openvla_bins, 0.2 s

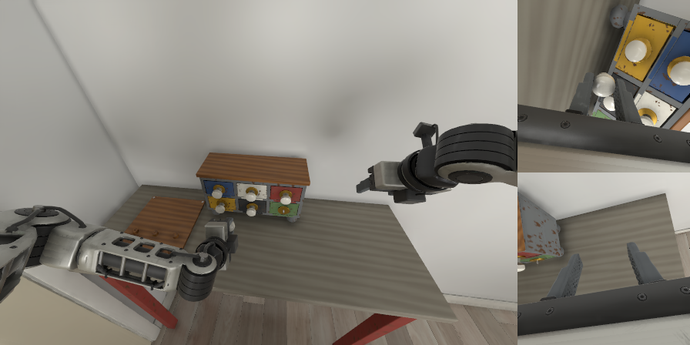R 282 40 420, 7 30 95, 99 7 -9, 62. L -88 163 527, 11 -12 99, -3 -99 -12, 28. Base. Camera 527, 0 -79 -62

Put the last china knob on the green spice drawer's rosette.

128 128 128 128 128 128 145 173 130 124 164 135 106 52 128 128 128
